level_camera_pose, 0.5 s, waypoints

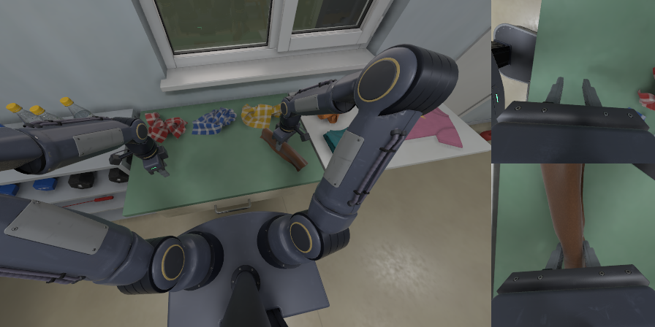R 163 603 438, 1 100 0, -76 0 -65, 35. L -312 560 293, 0 100 0, -43 0 91, 36. Base. Head -10 60. Camera 1432, 0 87 50, 100 0 0
R541651359501600500424500435035 L422640323500600500457500591036 B500500500 E500500

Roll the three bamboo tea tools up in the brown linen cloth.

R520650357501600500449500414032
